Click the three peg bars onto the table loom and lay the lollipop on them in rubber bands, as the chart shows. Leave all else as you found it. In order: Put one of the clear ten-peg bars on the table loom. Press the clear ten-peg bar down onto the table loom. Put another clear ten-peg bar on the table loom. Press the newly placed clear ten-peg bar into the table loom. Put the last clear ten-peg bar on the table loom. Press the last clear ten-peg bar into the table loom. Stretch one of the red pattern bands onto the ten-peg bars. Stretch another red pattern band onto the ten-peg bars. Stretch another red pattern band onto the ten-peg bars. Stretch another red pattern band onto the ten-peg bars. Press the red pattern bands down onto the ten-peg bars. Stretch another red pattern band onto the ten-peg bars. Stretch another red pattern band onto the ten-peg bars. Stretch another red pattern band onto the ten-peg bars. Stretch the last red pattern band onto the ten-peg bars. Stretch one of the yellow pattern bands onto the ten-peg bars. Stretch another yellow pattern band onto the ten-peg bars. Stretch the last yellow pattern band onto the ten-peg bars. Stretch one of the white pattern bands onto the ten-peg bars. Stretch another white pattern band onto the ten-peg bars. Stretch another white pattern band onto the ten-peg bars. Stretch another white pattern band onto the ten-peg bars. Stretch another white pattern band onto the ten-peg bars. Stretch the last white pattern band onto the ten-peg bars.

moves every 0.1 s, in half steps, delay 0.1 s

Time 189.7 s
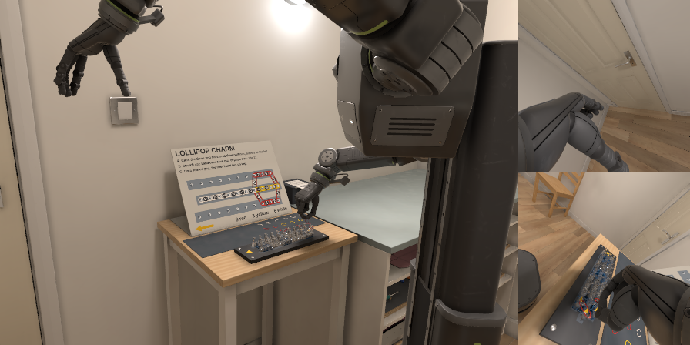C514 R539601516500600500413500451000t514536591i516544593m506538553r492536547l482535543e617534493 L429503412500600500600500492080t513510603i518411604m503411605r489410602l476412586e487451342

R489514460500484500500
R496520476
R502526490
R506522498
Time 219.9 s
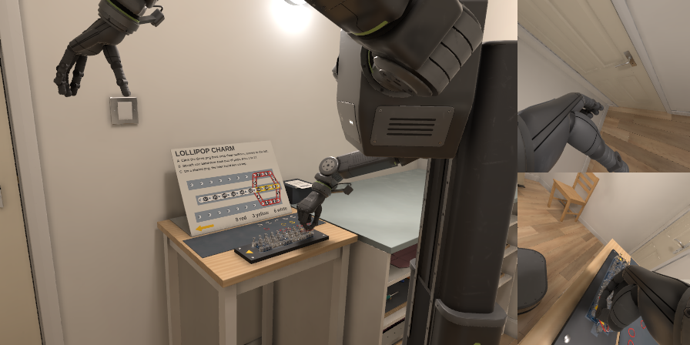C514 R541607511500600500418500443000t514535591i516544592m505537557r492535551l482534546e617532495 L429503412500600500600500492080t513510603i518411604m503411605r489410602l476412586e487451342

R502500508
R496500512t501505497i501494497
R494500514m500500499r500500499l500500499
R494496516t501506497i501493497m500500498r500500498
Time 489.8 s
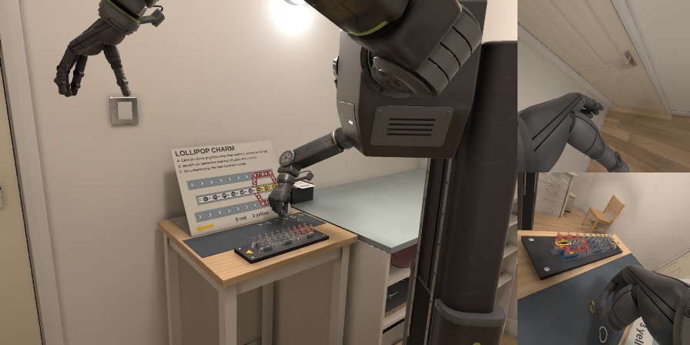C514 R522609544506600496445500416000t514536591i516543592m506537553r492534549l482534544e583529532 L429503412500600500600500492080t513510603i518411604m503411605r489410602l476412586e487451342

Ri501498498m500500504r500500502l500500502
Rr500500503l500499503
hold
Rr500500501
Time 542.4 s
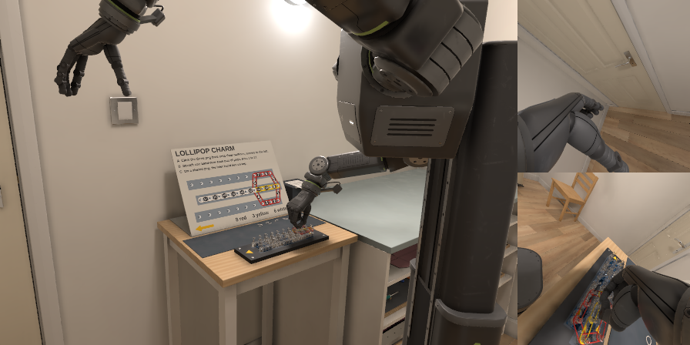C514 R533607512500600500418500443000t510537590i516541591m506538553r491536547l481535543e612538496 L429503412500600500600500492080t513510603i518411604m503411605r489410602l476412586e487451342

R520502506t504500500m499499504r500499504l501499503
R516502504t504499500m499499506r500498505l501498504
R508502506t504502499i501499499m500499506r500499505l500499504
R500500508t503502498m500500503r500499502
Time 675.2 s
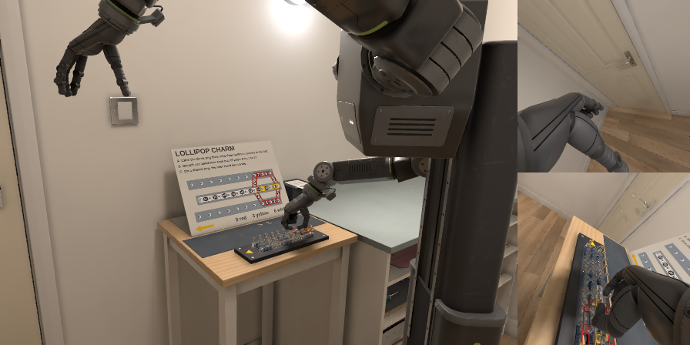C514 R529608510500600500400500493007t515526590i515555592m505537560r492534554l482534547e613542479 L429503412500600500600500492080t513510603i518411604m503411605r489410602l476412586e487451342

R510496490500504500500t500501500l500500501
R508494492500496500500m500500501
R506492494500490500500
R502486498500488500500l501499501
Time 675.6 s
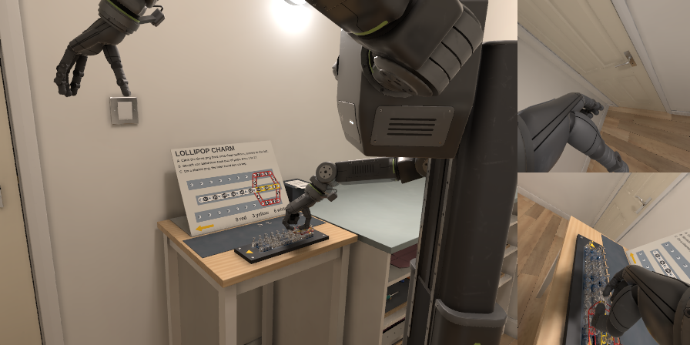C514 R530607509500600500400500496006t515526590i515553592m505537561r492534555l481534549e614542476 L429503412500600500600500492080t513510603i518411604m503411605r489410602l476412586e487451342

R502480500500488500500m500500501
R500474502500486500500
R500474502500480500500l500500501
R498476502500478500500
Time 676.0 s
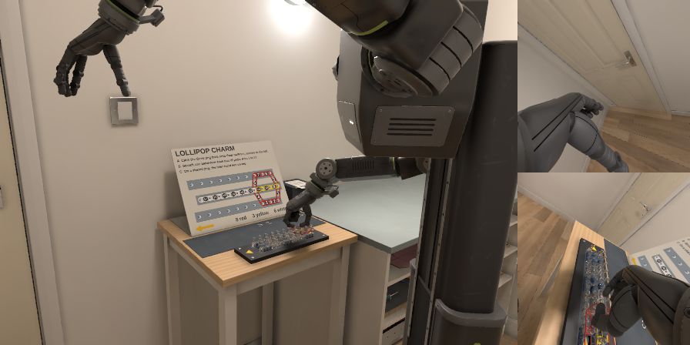C514 R530605508500600500401500489006t515526590i515553592m505537562r492534556l482533550e615540480 L429503412500600500600500492080t513510603i518411604m503411605r489410602l476412586e487451342

R500482504500478500500
R498486502500484500500
R500490502500488500500
hold
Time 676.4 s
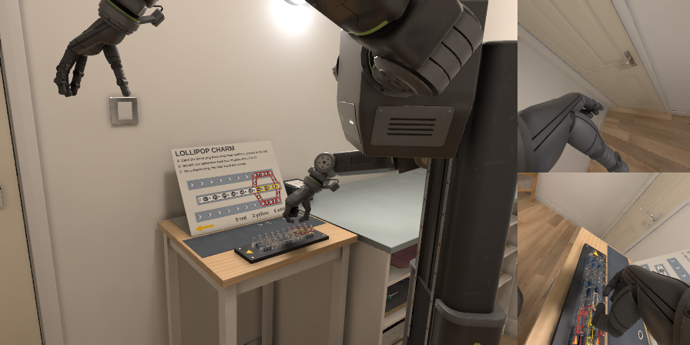C514 R530601509500600500403500477006t515526590i515553592m505537562r492534556l482533550e616538486 L429503412500600500600500492080t513510603i518411604m503411605r489410602l476412586e487451342

hold
hold
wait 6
Rt503501501i500503502m500500501
Rt520511502i498517507m499502514r500499503l500500501
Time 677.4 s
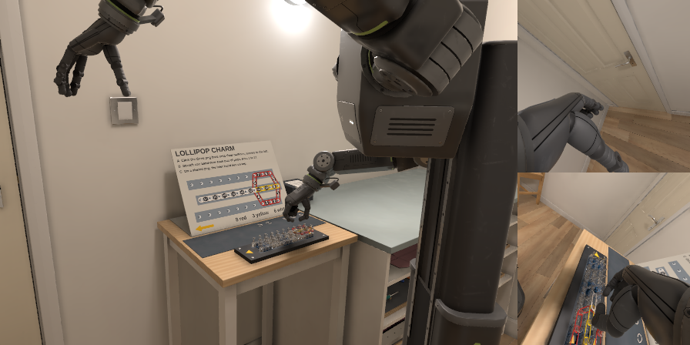C514 R529601509500600500403500475006t515526590i515553592m505537562r492534556l482533550e616537488 L429503412500600500600500492080t513510603i518411604m503411605r489410602l476412586e487451342

Rt535525496i501544505m498523537r499507529l500500513
Rt537539484i504557493m498566538r495543545l494518534
Rt521546474i506549484m499584514r494580528l486554531
Rt500541473i508527484m500572487r495582500l484566512
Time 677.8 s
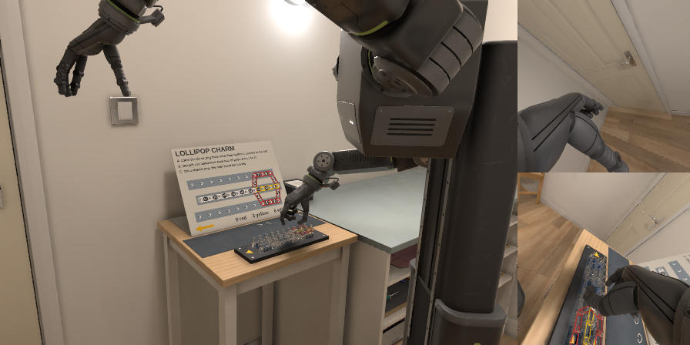C514 R530601509500600500403500475015t547546589i514592599m503556599r491539583l482533564e616537488 L429503412500600500600500492080t513510603i518411604m503411605r489410602l476412586e487451342

Rt493526481r497552481l488554490
Rt493511492i503502498m500511491l496523487
Rt499497504i502494506m500483511r500496503
Rt494490512i502486512m501433515r502456517l502482510
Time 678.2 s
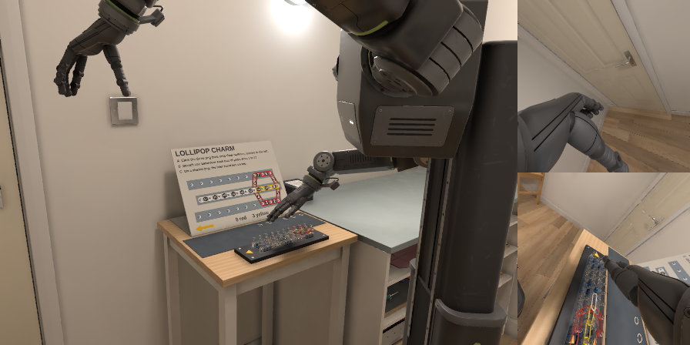C514 R529601509500600500403500475025t551586562i522619583m503627587r485619585l466600576e616537488 L429503412500600500600500492080t513510603i518411604m503411605r489410602l476412586e487451342

Rt486485515i502481514m501410484r505420496l510446507
Rt479484513i501480513m501428453r506421462l515433480
Rt482489506r505455447l512450461
Rt489495502i500492504l507482465
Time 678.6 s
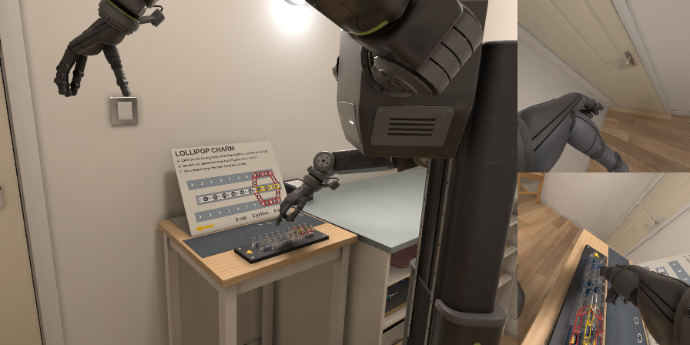C514 R530601509500600500403500475000t538572577i524601598m504538580r490542587l474550583e616537488 L429503412500600500600500492080t513510603i518411604m503411605r489410602l476412586e487451342

Rt496498500m500500493r500500486l503499485
Rt500498500r500500496l501501495
R502500502500498500500t500498501l500500497
R506498504500494498500t500498500
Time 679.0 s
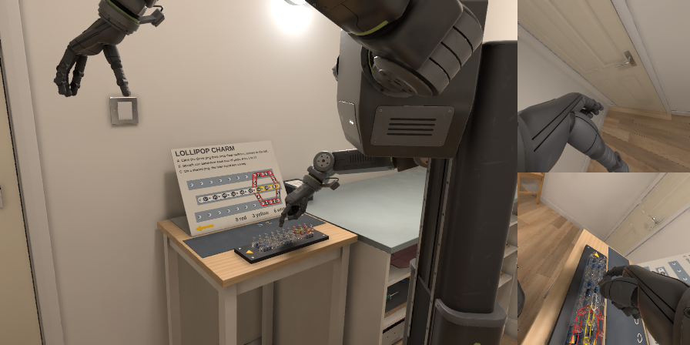C514 R530601509500600500403500475000t527567579i524593602m505533555r492531550l482531548e616537488 L429503412500600500600500492080t513510603i518411604m503411605r489410602l476412586e487451342

R510498512502484496500t500499500
R518496522504474492500
R522496530506466488500
R525496532506462486500
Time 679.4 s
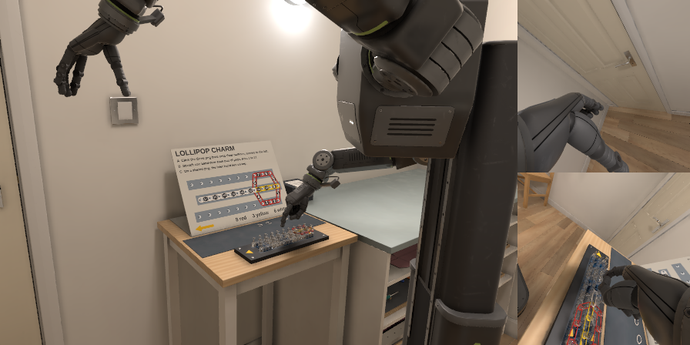C514 R531600511502600501405503468000t528565579i524593602m504533554r492531549l481531546e616536492 L429503412500600500600500492080t513510603i518411604m503411605r489410602l476412586e487451342

R522496530506464486500e489480556
R520498526506468488500e489490538
R516502520504476492500e488502518
R512510512e490512502
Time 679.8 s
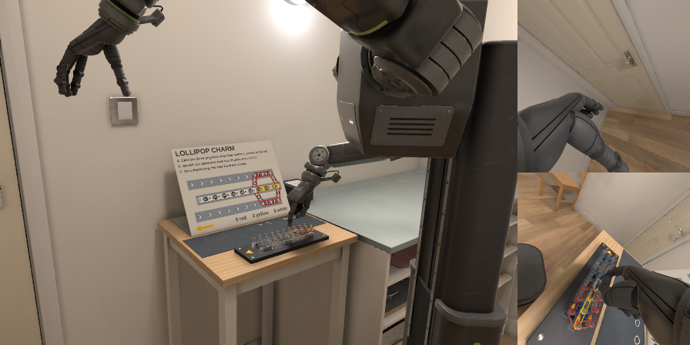C514 R535600516509599506415511449000t528565579i524593602m504533554r492531549l481531546e615532502 L429503412500600500600500492080t513510603i518411604m503411605r489410602l476412586e487451342

R508516504502492498500e490516494
R504520500e492516492
R502520500e490514496
R498518502
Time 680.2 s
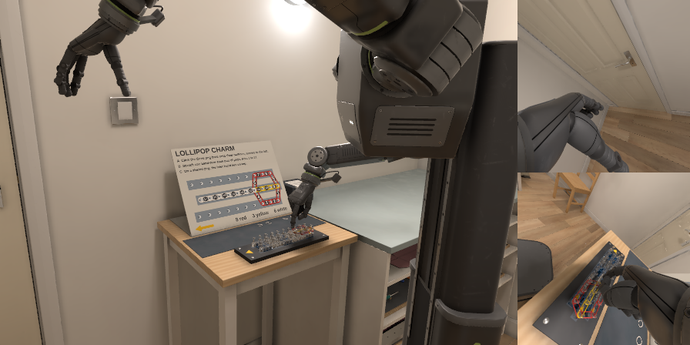C514 R536602518511599508419513444000t528565579i524593602m504533554r492531549l481531546e613534501 L429503412500600500600500492080t513510603i518411604m503411605r489410602l476412586e487451342

R494514504
R488510506
R484506502
R480504498
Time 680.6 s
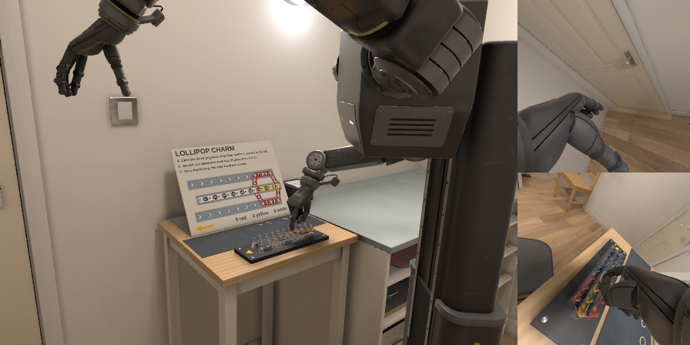C514 R535605519511599508419513443000t528565579i524592602m504533554r492531549l481531546e611536502 L429503412500600500600500492080t513510603i518411604m503411605r489410602l476412586e487451342

R480502492i500501500
R484500486i500501500
R490500482
R496502482i500504499
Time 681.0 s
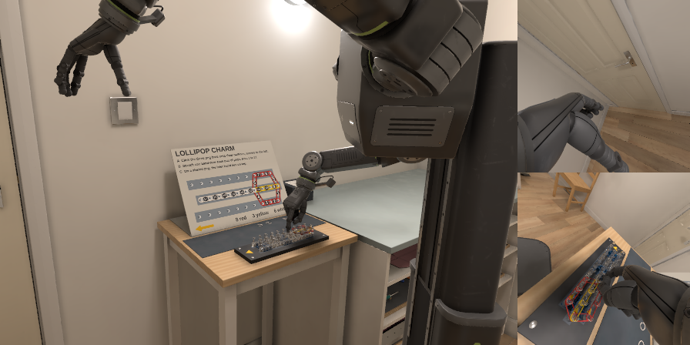C514 R532606518511599508419514443000t528565579i524590603m504533554r492531549l481531546e609537503 L429503412500600500600500492080t513510603i518411604m503411605r489410602l476412586e487452342

R500504490
R504502502
R508500512i502504498
R514500516
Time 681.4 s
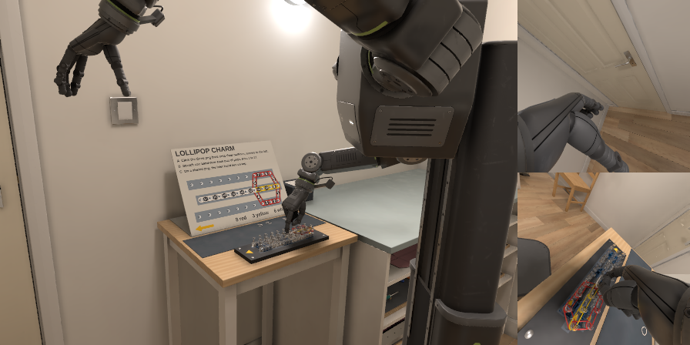C514 R531606517511599508419513444000t528565579i523591603m504533554r492531549l481531546e609538502 L429503412500600500600500492080t513510603i518411604m503411605r489410602l476412586e487451342

R518500512i501503498
R522498506i501502499
R522496498
R520494492i501501500
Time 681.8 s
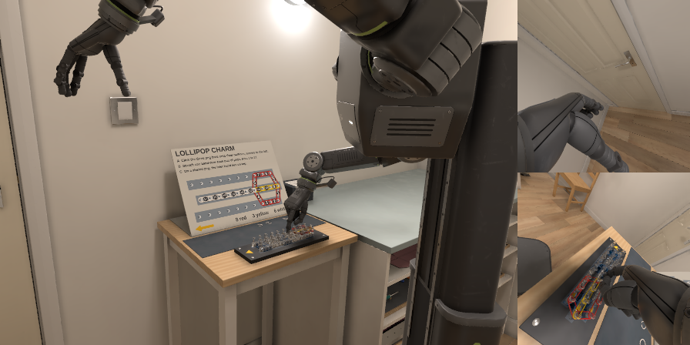C514 R533606519511599508418513444000t528565579i524593601m504533554r492531549l481531546e610537502 L429503412500600500600500492080t513510603i518411604m503411605r489410602l476412586e487451342

R514486490
R508472492
R504464494500502500500i501500500
R498462494498504502500
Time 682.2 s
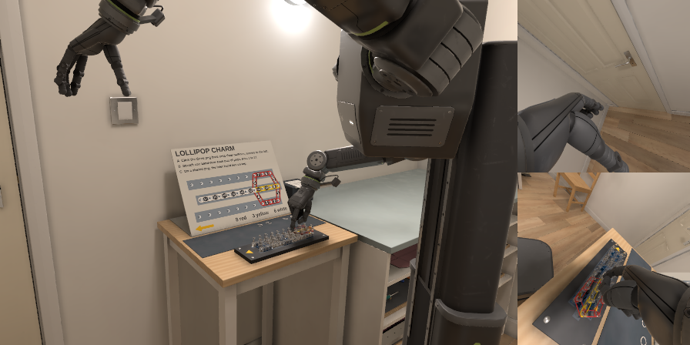C514 R536605518511599508419513444000t528565579i524594601m504533554r492531549l481531546e613535501 L429503412500600500600500492080t513510603i518411604m503411605r489410602l476412586e487451342

R494472488498512504500i500498501
R488484480496522508500
R484494472494532510500
R479502468494536514500
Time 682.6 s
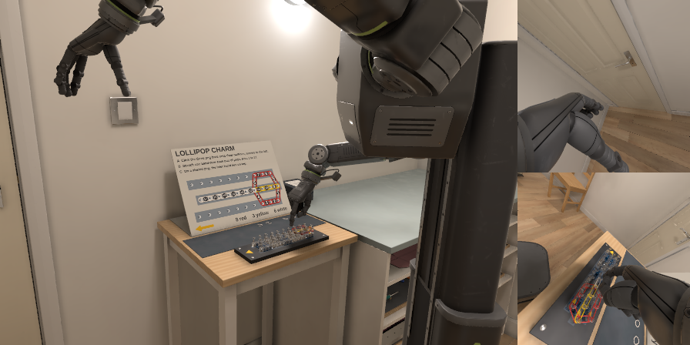C514 R535600516509599506415511448000t528565579i525593602m504533554r492531549l481531546e614534500 L429503412500600500600500492080t513510603i518411604m503411605r489410602l476412586e487451342

R479504466494536514500i499500500
R482506470494532512500
R484504476496526510500e501512458
R490502484496518508500e502506472
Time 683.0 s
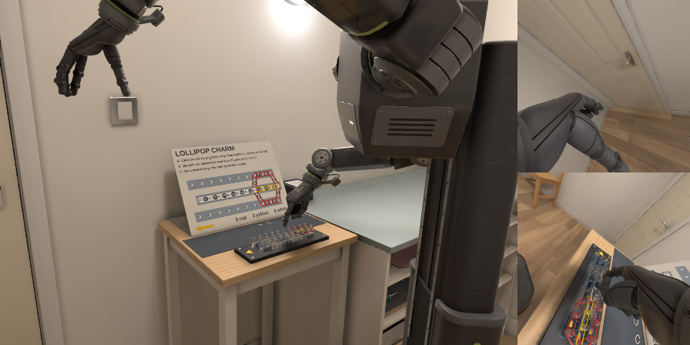C514 R531600511503600502406503466000t528565579i524592602m504533554r492531549l481531546e615537490 L429503412500600500600500492080t513510603i518411604m503411605r489410602l476412586e487451342

R494502490498512504500e502502484
hold
hold
hold
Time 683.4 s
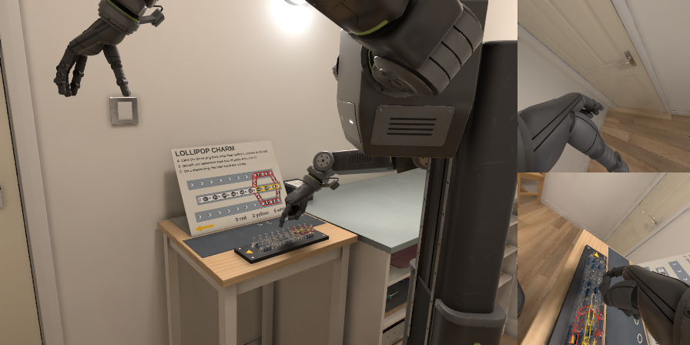C514 R529601509500600500403500475000t528565579i524592602m504533554r492531549l481531546e615538486 L429503412500600500600500492080t513510603i518411604m503411605r489410602l476412586e487451342

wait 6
Rt500499502
Rt499487513i497499501m500501501
Rt495462525i493498501m500502504r500501502
Rt489439524i491497501m501501504r500501504l501501502
Rt488438513i493497501m501502506r500502505l501501503
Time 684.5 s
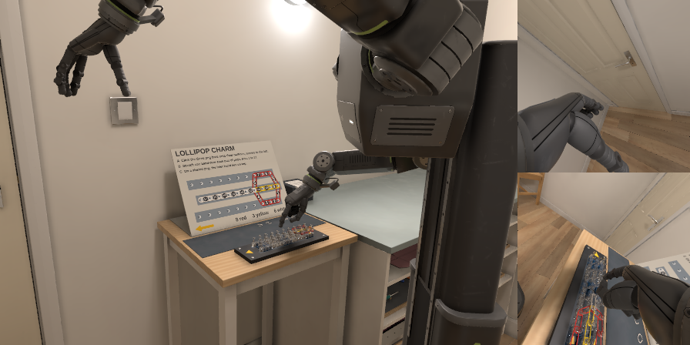C514 R529601509500600500403500475000t527554591i521592603m504534555r492532550l481531546e615538486 L429503412500600500600500492080t513510603i518411604m503411605r489410602l476412586e487451342

Rt489455501i495498501r500502504l501501503
Rt493476496m500502504l500501502
hold
Rr500500501
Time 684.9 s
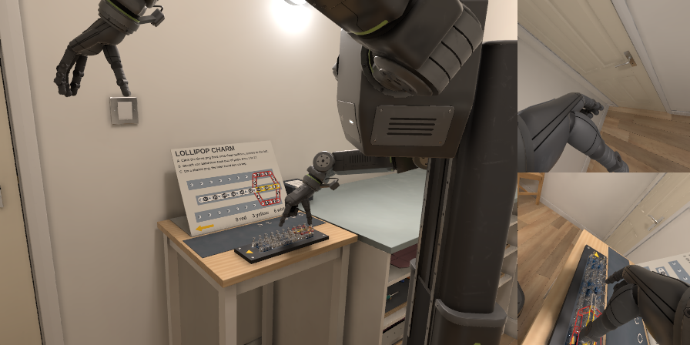C514 R529601509500600500403500475055t515495605i514590604m505536561r492534554l482532549e615538486 L429503412500600500600500492080t513510603i518411604m503411605r489410602l476412586e487451342

R500498506t500508500i500495502
R494500518500504500500t500513496i500490498
R485502542498510500500t500516489i500489495
R471504570496518500500t500513487i500488489
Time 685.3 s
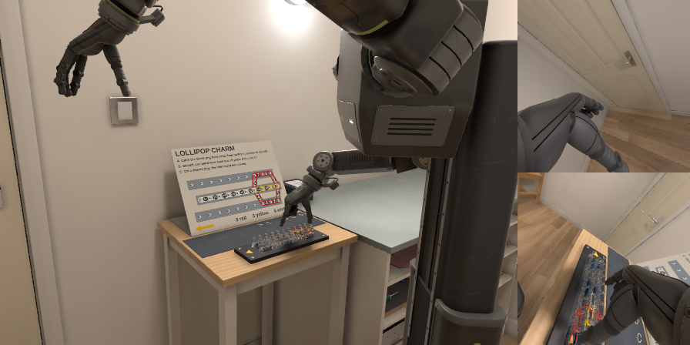C514 R529601510500600500403500475055t513494604i513586605m505537562r492534556l482533550e615538487 L429503412500600500600500492080t513510603i518411604m503411605r489410602l476412586e487451342

R460506599496524500500t500511490i500489488
R452506617496528500500t501512496i500489492
R452506621496530500500i501490496
R454506613496528500500i501491499
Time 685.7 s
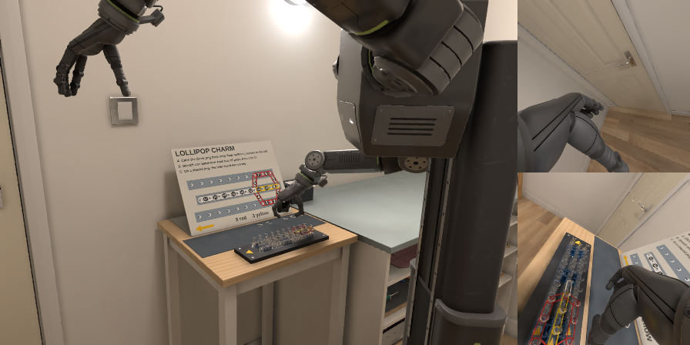C514 R523602524500600497401500487027t513513591i513568593m505537563r492534556l482533550e608543495 L429503412500600500600500492080t513510603i518411604m503411605r489410602l476412586e487451342

R460506599496524500500t501505500i502488500
R467510581498520500500t501509499i501492500e445520537
R475518564498514500500
R481532548500510500500t500499499i500499499
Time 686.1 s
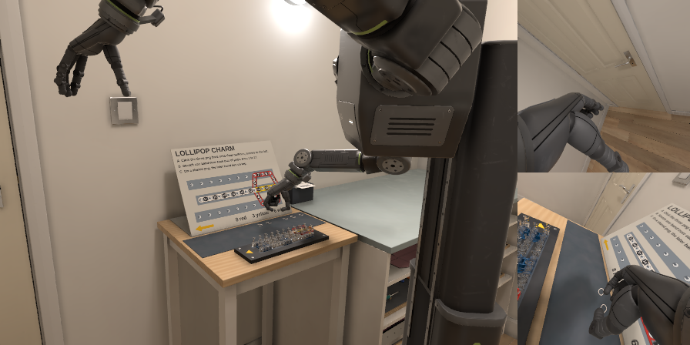C514 R516604541500600493400500501013t514521591i515555592m505537562r492534556l482533550e598546504 L429503412500600500600500492080t513510603i518411604m503411605r489410602l476412586e487451342

R487538534t500498499i501496498m500500498r500500498l500500499
R492534520t500498500i500498500m500499500r499500500l500500501
R498522510t501502501m500500501
R500510504t500504500m500500501r500500501
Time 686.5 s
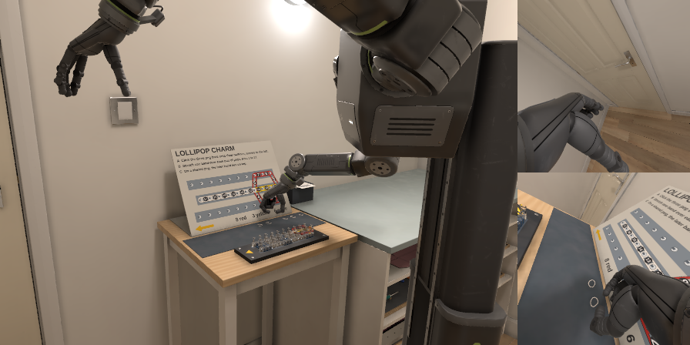C514 R513609548500600493400500505009t514522590i515552591m505537561r492534555l482533549e591549506 L429503412500600500600500492080t513510603i518411604m503411605r489410602l476412586e487451342

Rt500501500i500499500l501500500
Rt500503498i501496498m500500498r500500498l501500498
Rt500499500i500499500m500501500r500501500l501500500
Rt500502499i500498499m500500499r500500499l500500499
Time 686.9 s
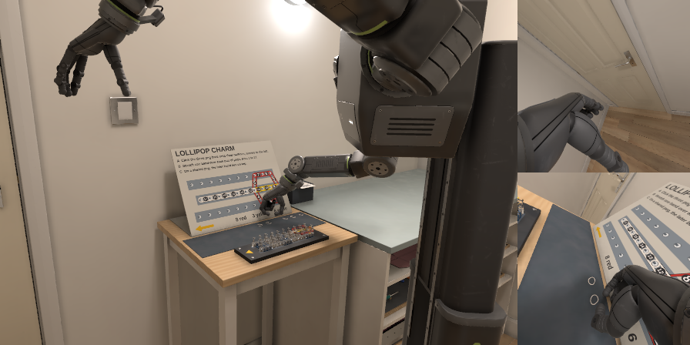C514 R513611549500600493400500505006t514525590i515552591m505536562r492534555l482533550e590549507 L429503412500600500600500492080t513510603i518411604m503411605r489410602l476412586e487451342

Rt500501501i499502501m500500501r500500501l500500501
hold
Rt500500501
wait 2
R500508496t500501500
R498518496t500503499i500497499m500500499r500500499l500500499
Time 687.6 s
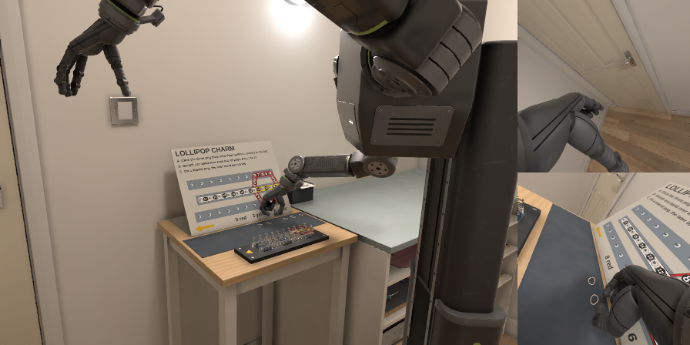C514 R513611549500600493400500505005t514526591i515552592m505536562r492534555l482533550e591549507 L429503412500600500600500492080t513510603i518411604m503411605r489410602l476412586e487451342

R498526494t500502500i500498500m499500500r501500500l501500500
R498530494t500501499m499500500r500500499l501500500
R498526494t500503499i500497499m500500498r500500498l500500499
R500522496500502500500t500499500i500499500m500500501r499500500l499500500
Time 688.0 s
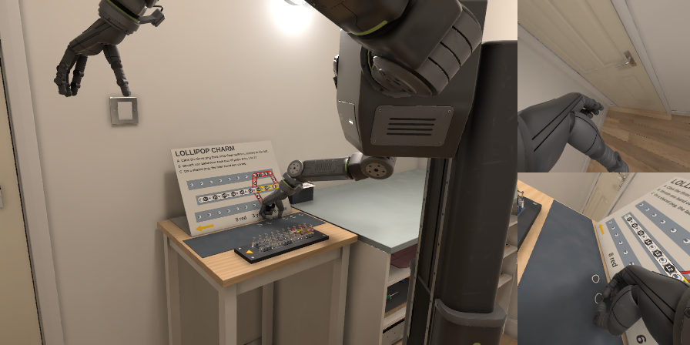C514 R512615549500600493400500505002t515529590i515550591m505536562r492534555l483533550e589550506 L429503412500600500600500492080t513510603i518411604m503411605r489410602l476412586e487451342

R506514492t500501500i500497499m501500500
R512506486500504500500t500500501i500500501m500500502l500500501
R516500480500506500500t500501500i500499500
R518498476500510500500t501504499i501497499m500500498r500500498l501500498
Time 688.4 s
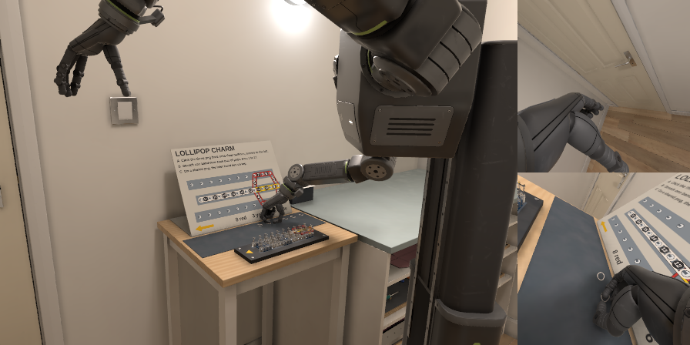C514 R513618547500600493400500507000t515529590i515549591m505536562r491534555l482533550e588551505 L429503412500600500600500492080t513510603i518411604m503411605r489410602l476412586e487451342

R518498476500512500500t500501500i500499500m500501500r500500501l501500500
R516498478500512502500i500501500
R510492486i499502501l500500501
R504486492500504500500m500500501
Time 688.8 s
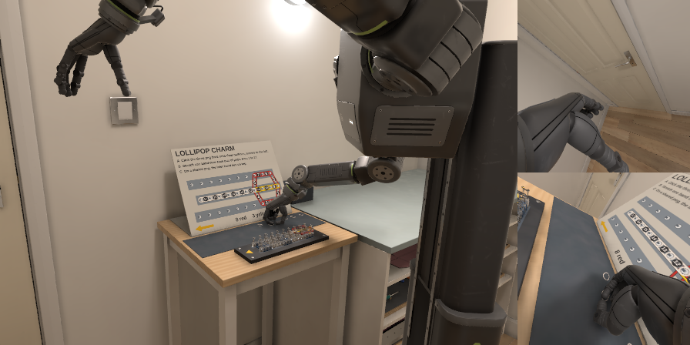C514 R515618544499600493401500513000t515531590i515549591m505537562r491534556l482533550e592551501 L429503412500600500600500492080t513510603i518411604m503411605r489410602l476412586e487451342

R500480498
R500480500
hold
R502492500
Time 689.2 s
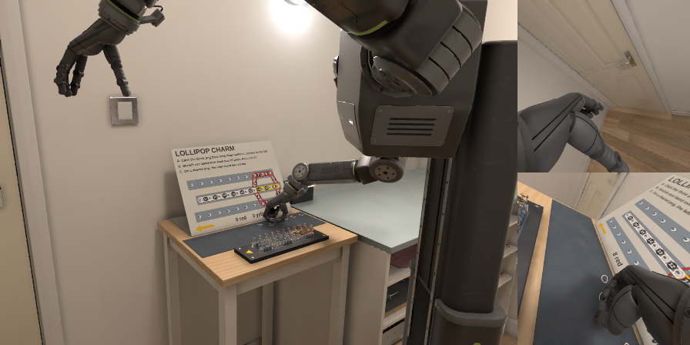C514 R515615543499600493401500514000t515531590i515549592m505537562r491534556l482533550e593551500 L429503412500600500600500492080t513510603i518411604m503411605r489410602l476412586e487451342

hold
hold
hold
R502498498500496500500t500497500i500503500
R500496498500490500500t500496500
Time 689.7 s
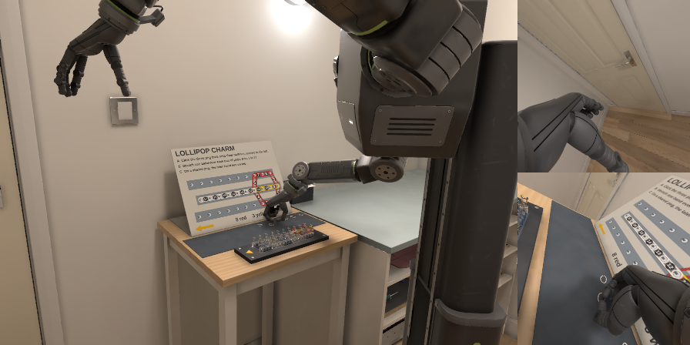C514 R515614544499600493401500514000t515531590i515549592m505537562r491534556l482533550e594551500 L429503412500600500600500492080t513510603i518411604m503411605r489410602l476412586e487451342

R500496500500480500500
R500496502500470502500
R500494504500462502500
R498494502500456500500
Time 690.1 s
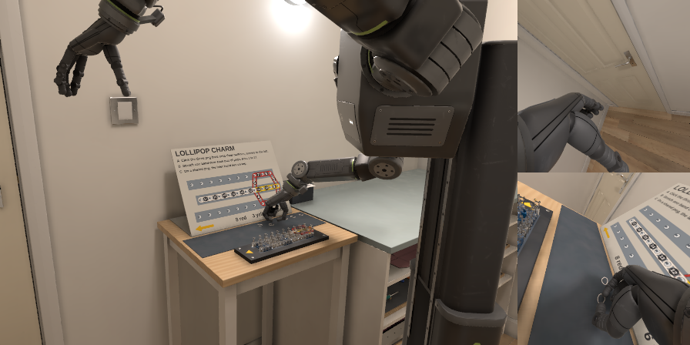C514 R515614544500600493400500502005t515527590i515552592m505537562r491534556l482533550e593549503 L429503412500600500600500492080t513510603i518411604m503411605r489410602l476412586e487451342

R498492502500454500500
R498492502500452500500
R498492502500452500500
R498494502500452500500
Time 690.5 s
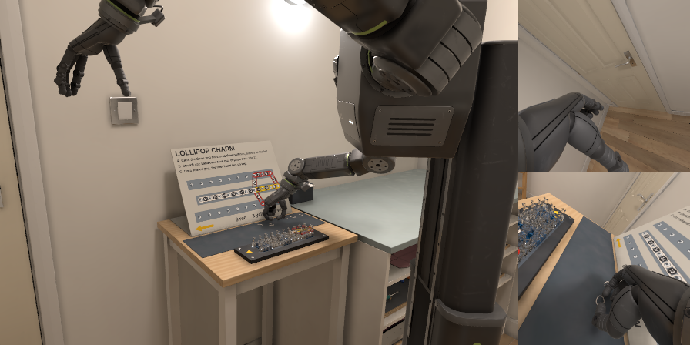C514 R515613544501600493403500475005t515527590i515552592m505537562r491534556l482533550e591547510 L429503412500600500600500492080t513510603i518411604m503411605r489410602l476412586e487451342

R500494504500452500500
R500494502500452500500
R498492504500452500500e465480543
R498492502500452500500e465472549
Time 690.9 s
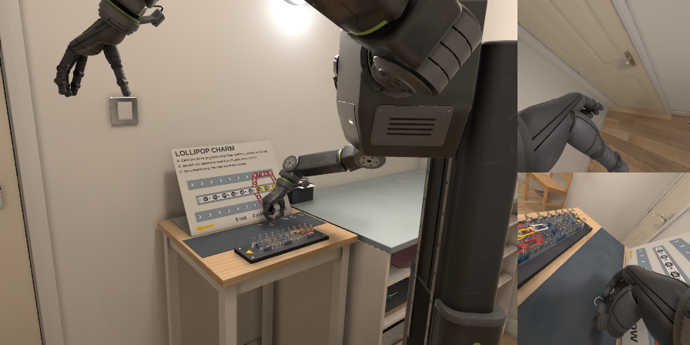C514 R514613545503600494414500450005t515527590i515552592m505537562r491534556l482533550e586545516 L429503412500600500600500492080t513510603i518411604m503411605r489410602l476412586e487451342

R498492502500452500500e465466553
R500492502500452500500e465464553
R500492502500454500500e463466549
R500492502500458500500e463468543
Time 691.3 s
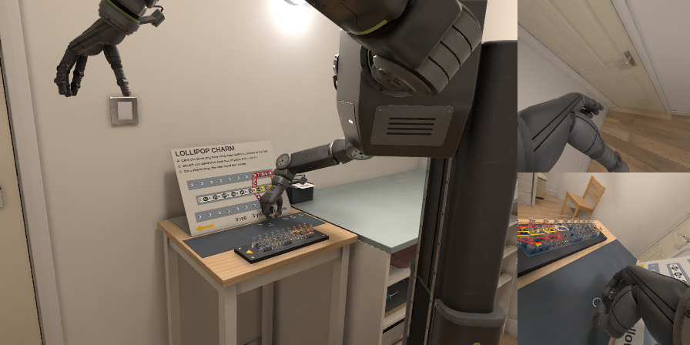C514 R514612546505600495431500428005t515527590i515552592m505537562r491534556l482533550e580540524 L429503412500600500600500492080t513510603i518411604m503411605r489410602l476412586e487451342

R500494502500464500500e465474535
R500494502500472500500
R500496500500480500500e476484520
R500496500500486500500
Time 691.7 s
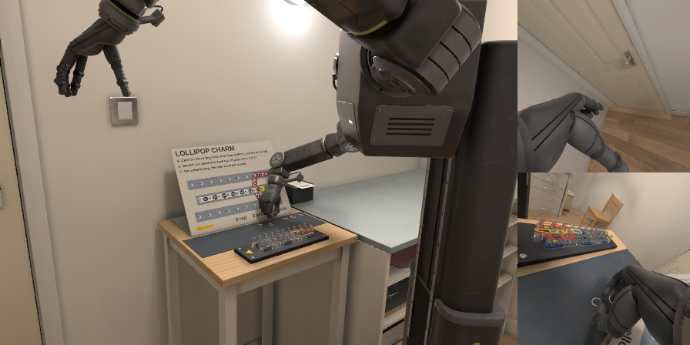C514 R513611546505600496447500415005t515527590i515552592m505537562r491534556l482533550e575535530 L429503412500600500600500492080t513510603i518411604m503411605r489410602l476412586e487451342

hold
R502498498
hold
hold
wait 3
